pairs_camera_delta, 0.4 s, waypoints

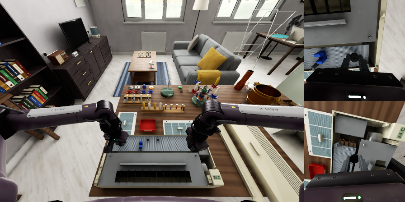R 215 247 563, 0 70 71, 27 68 -68, 24. L -184 249 598, 0 70 71, -99 -11 11, 26. Base. Head 0 45. Camera 753, 0 -70 -71

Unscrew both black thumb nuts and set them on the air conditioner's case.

R: position x=-31 y=-9 z=+22 rotation rx=+0.4 ry=+10.3 rz=+10.3 grip=-24 | L: position x=+0 y=+2 z=+2 rotation rx=+0.5 ry=+0.4 rz=+0.1 grip=-26 | base forward=+0 left=+0 turn_left=+0.0
